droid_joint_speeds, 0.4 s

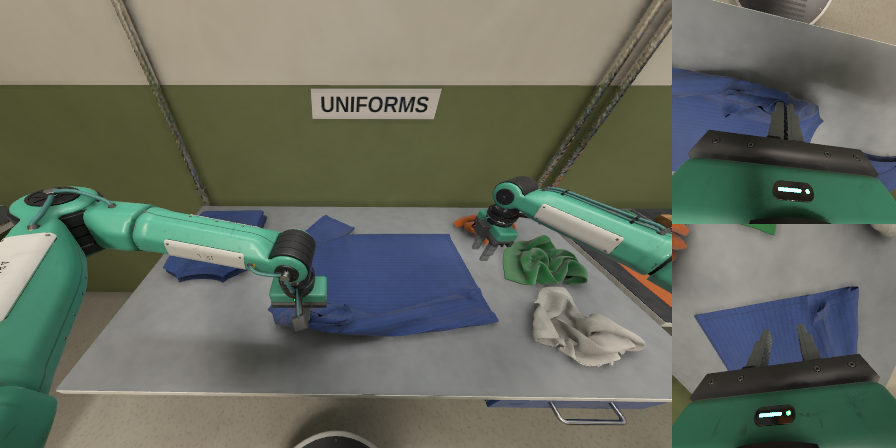R joints 78 62 -81 90 84 -89 -62, 609 -441 930, -1 -1 -100, -100 0 1, 38. L joints 91 31 -100 128 -95 82 -83, 404 74 933, 0 0 -100, 0 100 0, 3. Torso joints 634. Base. Head 0 40. Camera 141 -1 1435, 76 0 -64, 0 -100 0

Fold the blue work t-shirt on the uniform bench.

[0.00, 0.00, 0.00, 0.00, 0.00, 0.00, 0.00, 0.65, -0.03, 0.06, -0.01, -0.21, -0.01, -0.03, -0.26, 0.99, 0.000, 0.000, 0.000, 0.000, 0.00, 0.00]
